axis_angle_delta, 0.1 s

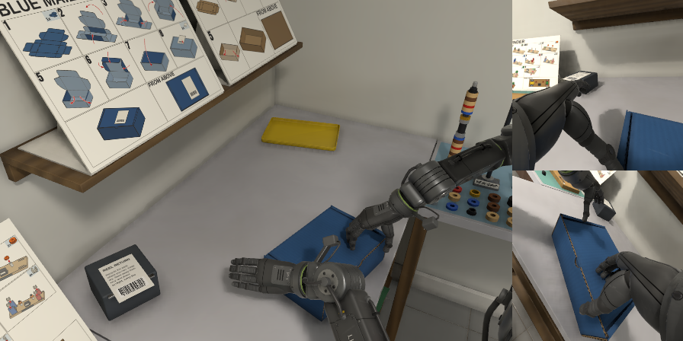R 404 -103 849, 1 1 -100, 82 57 1, 60, tips 13 3 105, 17 77 105, 3 75 105, -10 71 102, -24 72 92. L 524 111 852, 55 -37 -75, -73 -64 -22, 81, tips 13 31 89, 18 -111 90, 3 -111 91, -10 -111 88, -26 -105 71. Base. Camera 116 594 1507, 57 -62 -54, -74 -67 0

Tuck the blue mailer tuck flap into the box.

right position: 0.0 0.0 -0.4; rotation: -0.57 0.79 0.23 0.8; gripper: 5.9; thumb: 0.0 0.0 0.0; index: 0.0 0.0 0.0; middle: 0.0 -0.2 0.1; ring: 0.0 -0.1 0.0; little: 0.0 0.0 0.0
left position: 0.2 0.1 -0.8; rotation: 0.74 -0.67 0.02 2.3; thumb: -1.8 -0.6 0.3; index: 0.0 0.0 0.0; middle: 0.0 0.1 0.1; ring: 0.0 0.0 0.0; little: 0.0 0.0 0.0
base: 0.0 0.0 0.0
